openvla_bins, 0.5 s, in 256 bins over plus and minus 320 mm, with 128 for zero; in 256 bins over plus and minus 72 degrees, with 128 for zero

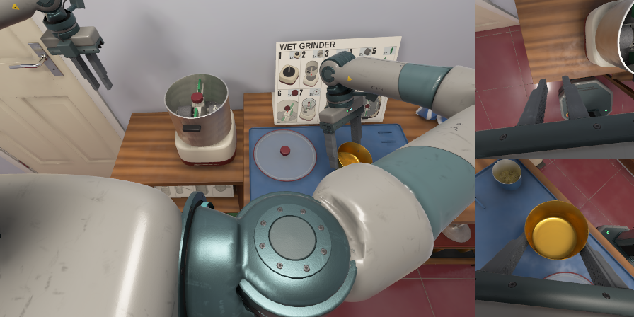R 323 -8 741, 28 83 47, -80 47 -36, 94. L -416 -226 755, 6 55 83, 100 -2 -6, 29. Base. Camera 767, -6 -55 -83

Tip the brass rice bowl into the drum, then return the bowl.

157 153 141 120 143 127 168 128 128 128 128 128 128 57 128 128 128
